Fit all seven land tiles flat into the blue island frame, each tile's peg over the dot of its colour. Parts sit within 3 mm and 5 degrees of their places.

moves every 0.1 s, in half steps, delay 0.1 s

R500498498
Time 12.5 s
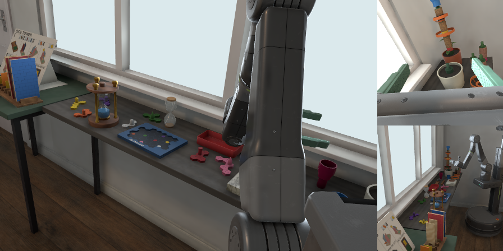C526 R599581428599507484483523404110e540501389

R498500498504502504500
R496502496513508509500
R494502496521512513500
R492504496525514517500
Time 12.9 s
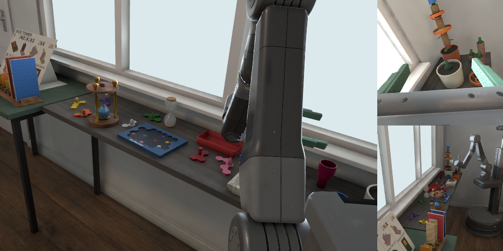C526 R599581428597513481478528407110e539500388

R492506496527516519500
R492506494527516519500
R490504497529516520500
R490504497529516520500
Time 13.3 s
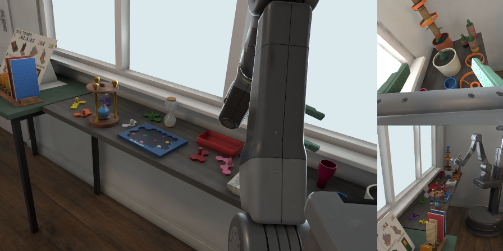C526 R597583428592531474463542417110e539498384

R490506497527516519500
R490504499527516519500
R490504499527516519500
R490504499527516519500
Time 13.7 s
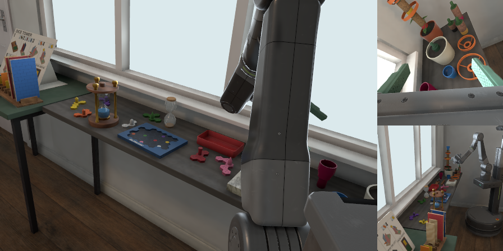C526 R595584428582550472446552433110e539495378

R488506499527516521500
R488504501529516520500
R488504501529516518500
R488504501527516519500
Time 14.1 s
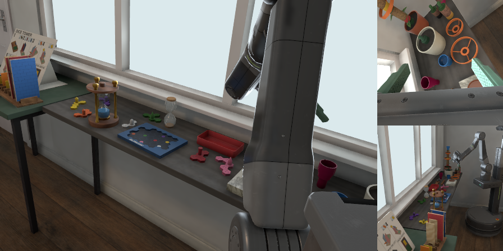C526 R592585428572565474433555450110e541492371

R488504501527516521500
R490502503527516521500
R488502503527516519500
R488502503527516519500
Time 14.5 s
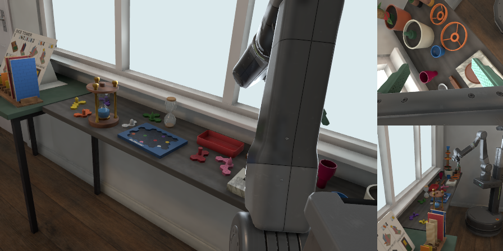C526 R590586429558579482420552471110e542490364

R488502501527516519500
R488502503529516518500
R488502503529516520500
R488500503527516521500
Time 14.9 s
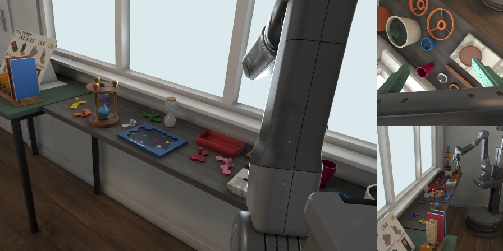C526 R587587430542591495409542495110e543488357

R488500505527516519500
R488500505527516519500
R488500505527516519500
R488500505527516519500
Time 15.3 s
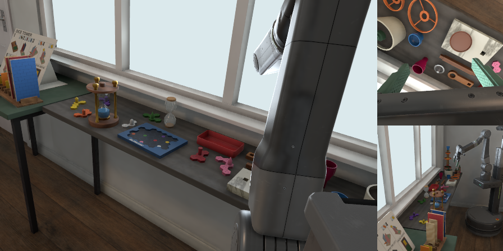C526 R584587431529595511405527514110e543487349

R488498505527516521500
R488498507529516520500
R490498505525514517500
R492498502521512513500
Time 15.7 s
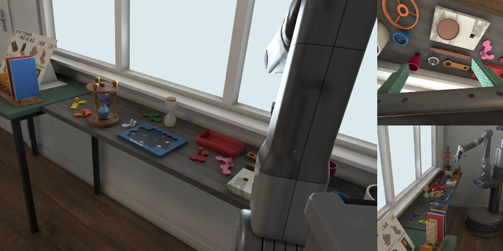C526 R582587432517595528405508530110e543486342

R494498502515508509500
hold
hold
hold
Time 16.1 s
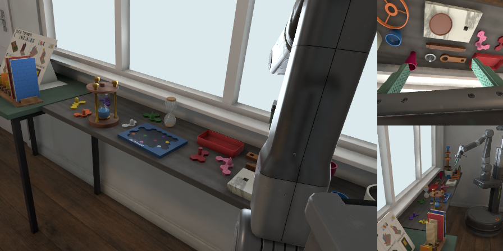C526 R581587433513593535406500535110e542486339

B500501499
B502505498
B504511496
B505517493
B506522490
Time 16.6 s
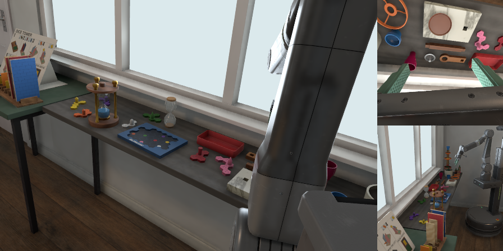C526 R580587433513593535406500535110e540486340

R498498500 B508527488
B510531487
B512536485
B513540482
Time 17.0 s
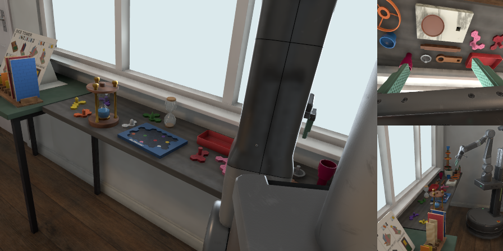C526 R572587435514593535408500538110e529486343

B515544480
B516548479
B517552478
B518556476
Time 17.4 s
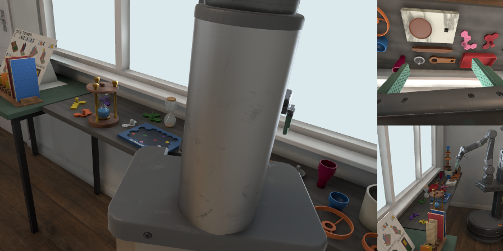C526 R560587440516593534410500544110e511486351

R498500500 B519559474
B520561473
B521563472
B522565472
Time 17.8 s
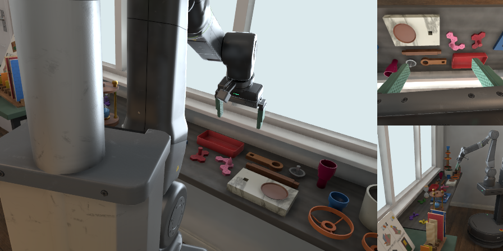C526 R543587447519593532414500551110e488486362

B522566471
B523567470
B523568470
B523569470
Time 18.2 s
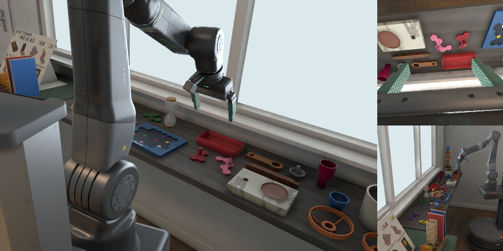C526 R525587457522593530419500558110e463486377

B523569470
B523568470
B522566471
B522565472
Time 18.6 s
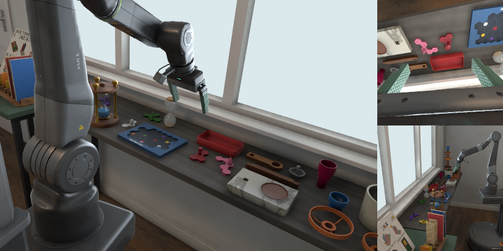C526 R508587469525593528425500566110e438486395

B521564472
B520562473
B519559474
B519556476
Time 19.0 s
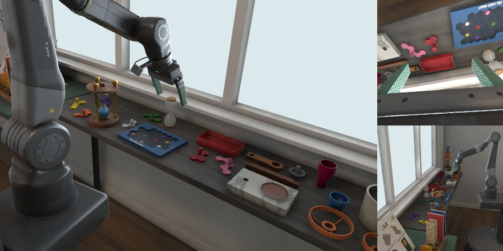C526 R493587482527593526431500572110e417486414

B518552477
B516549478
B515545480
B513541482
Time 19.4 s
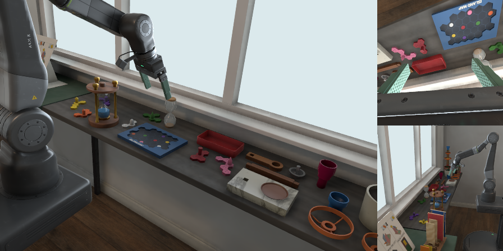C526 R481587493529593524436500577110e400486431

B512537484
B510533486
B509528488
B507522490
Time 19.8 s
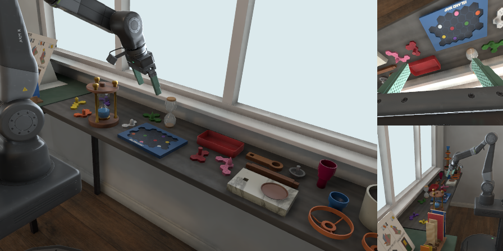C526 R473587502530593522440500580110e389486444

B505517493
B504512495
B502507497
hold
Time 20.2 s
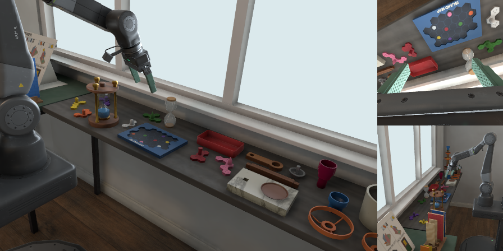C526 R469587506531593522442500582110e385486450

hold
hold
hold
hold
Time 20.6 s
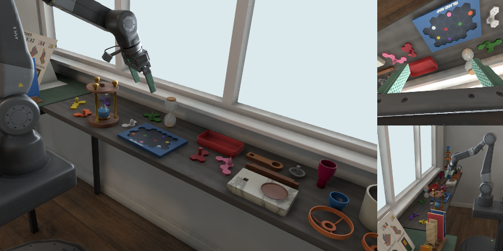C526 R469587506531593522442500582110e384486451

R500502500
R500512500e500512500
R500526500e499528498
R497538500e500540500
R497548500e502542503
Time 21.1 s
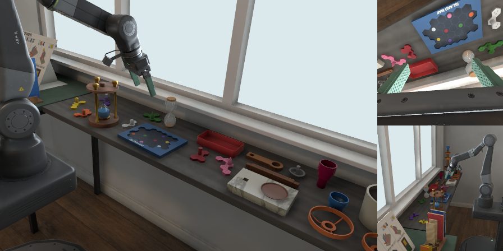C526 R469591506531593522442500582110e384489451

R500548500e502542503
R500544500e501542502
R500542500e501540502
R500538500e500540500
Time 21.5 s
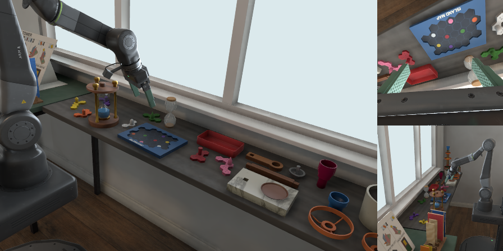C526 R469602506531593522442500582110e385498451

R500538500e500540500
R499538498e499540498
R499536498e499540498
R498526501e494540495
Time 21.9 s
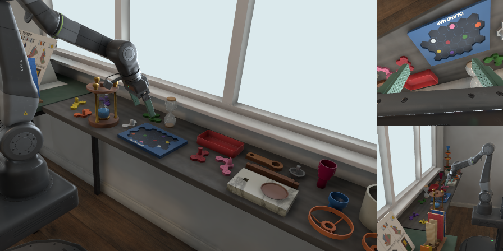C526 R469611506531593522442500582110e385507452

R498512501e495524496
hold
hold
hold
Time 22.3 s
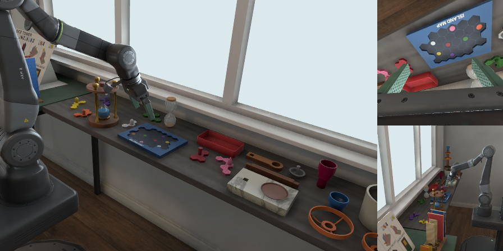C526 R469613506531593522442500582110e384512451

hold
R502500529500498500460
R505500562500498500460
R507502588500498500460
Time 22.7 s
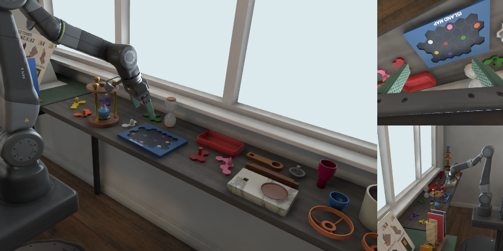C526 R470613510531593522442500581110e385512452

R505502602502496499500
R504502608502494499460
R506500606502494499460
R502500607503496498468
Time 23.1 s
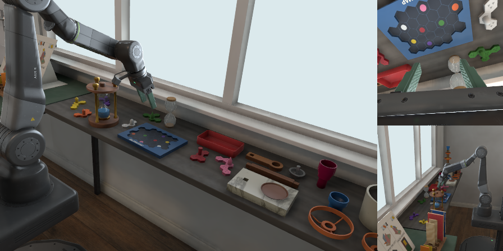C526 R471614533530593522439501579058e393514464

R496500606503496498500
R490500606502496499500
R482502605502496499500
R472502602502494499500
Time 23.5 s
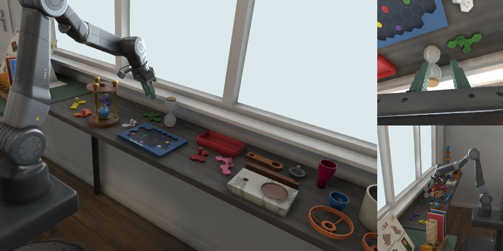C526 R470614557531592524437501578036e398518478

R463500599
R451498593503496500500
R440500586503494500500
R430500576503494498500
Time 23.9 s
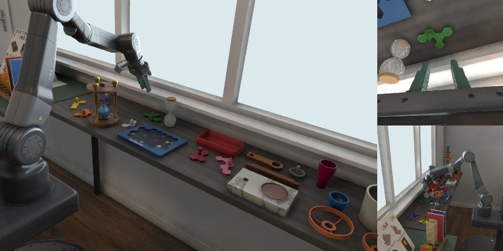C526 R461614579530592526434500575036e399523491

R420500567
R410498557502496499500
R404500546
R401500538503496500500
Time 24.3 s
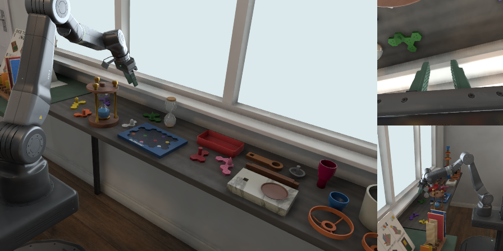C526 R442615594531591527432501573036e393525499

R400500534503494500500
R400502531502494499500
R400506531500496500500
R406522535500496500500
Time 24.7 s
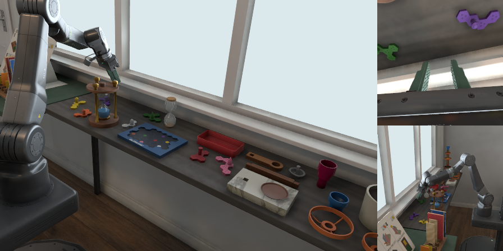C526 R420615602530591529430501571036e384526501

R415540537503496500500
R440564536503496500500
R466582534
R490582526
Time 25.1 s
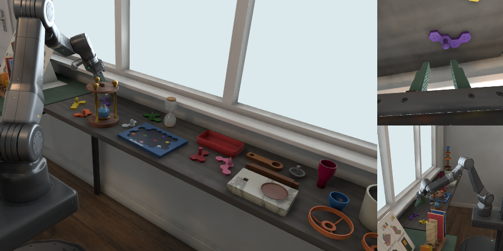C526 R403627610530590531428500569036e377531509

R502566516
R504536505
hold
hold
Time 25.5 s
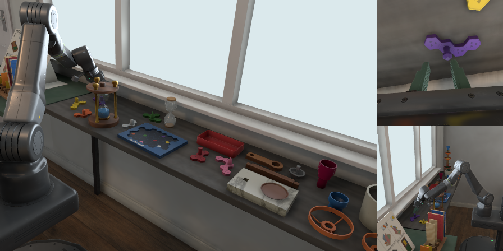C526 R403639614530590531428500569036e376538518

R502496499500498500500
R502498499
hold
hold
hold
